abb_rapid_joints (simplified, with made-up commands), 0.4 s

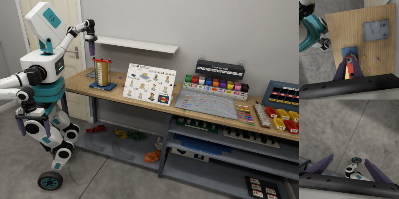R joints 93 137 -87 131 -88 95 -89, 131 -521 37, 0 0 -100, -99 13 0, 128. L joints 153 53 -115 102 -49 109 24, 345 280 305, 0 0 -100, 41 91 0, 22. Torso joints 314. Base. Camera 623 -1436 750, 14 88 -46, 99 -12 7
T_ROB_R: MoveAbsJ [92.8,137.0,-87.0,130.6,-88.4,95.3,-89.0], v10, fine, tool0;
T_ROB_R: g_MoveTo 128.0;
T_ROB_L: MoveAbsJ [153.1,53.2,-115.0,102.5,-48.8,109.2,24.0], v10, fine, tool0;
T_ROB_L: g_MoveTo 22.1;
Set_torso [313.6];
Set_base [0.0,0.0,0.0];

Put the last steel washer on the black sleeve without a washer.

T_ROB_L: MoveAbsJ [151.9,51.9,-115.0,100.8,-49.3,108.7,23.3], v30, fine, tool0;
T_ROB_L: g_MoveTo 11.6;
